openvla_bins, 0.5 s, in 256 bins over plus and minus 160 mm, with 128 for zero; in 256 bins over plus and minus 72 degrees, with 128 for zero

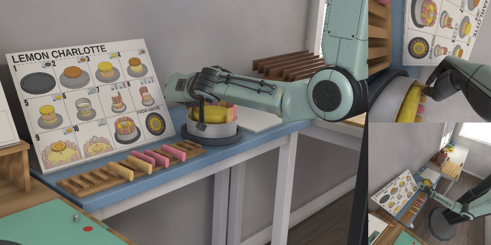R 18 -60 1395, 31 19 93, -90 -26 35, 0, tips 20 42 148, 22 67 150, 8 54 76, -14 52 67. Base. Camera 486, 2 -95 -32

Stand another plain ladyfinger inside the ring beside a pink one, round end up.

128 132 129 127 128 128 1 127 126 129 128 130 129 128 128 128 128 128 128 128 128 128
